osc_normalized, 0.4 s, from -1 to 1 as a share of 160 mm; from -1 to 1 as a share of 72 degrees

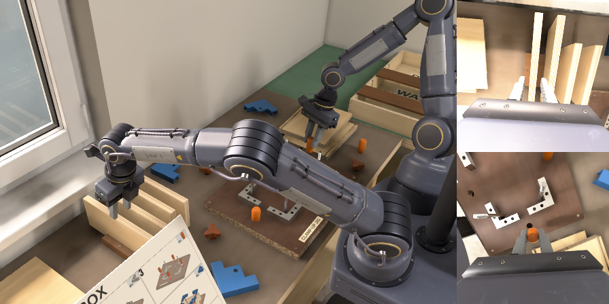R 407 -165 94, 8 22 -97, 95 -31 0, 24. L 616 435 141, 21 0 -98, 0 -100 0, 33. Base. Camera -67 907 908, 48 -64 -60, -80 -60 1

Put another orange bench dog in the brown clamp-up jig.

[-0.051, 0.062, -0.164, 0.005, -0.003, 0.031, 0.82, 0.002, 0.000, -0.001, 0.000, 0.000, 0.000, 0.41, 0.000, 0.000, 0.000]
